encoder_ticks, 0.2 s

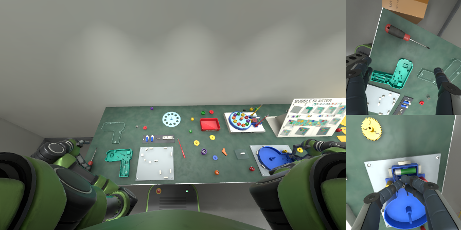R joints 72 38 58 34 -86 109, 324 -789 810, -9 3 -100, -100 -2 8, 0, tips 0 -10 145, 12 3 145, -12 9 147. L joints 58 -6 138 24 -98 153, 298 480 914, 1 0 -100, 94 34 1, 126, tips 0 75 145, 12 -74 147, -12 -74 147. Torso joints 569. Base. Head 0 54. Camera 105 -2 1565, 58 0 -81, 0 -100 0
2862,2481,2710,2434,1065,3288,0,0,-10,145,12,3,145,-12,9,147,2706,1981,3619,2320,938,3785,126,0,75,145,12,-74,147,-12,-74,147,569,0,0,2048,2048,2667

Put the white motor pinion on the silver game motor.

2863,2481,2700,2434,1073,3283,0,0,-7,144,12,3,145,-12,3,144,2706,1981,3619,2320,938,3785,126,0,75,145,12,-74,147,-12,-74,147,569,0,0,2048,2048,2667
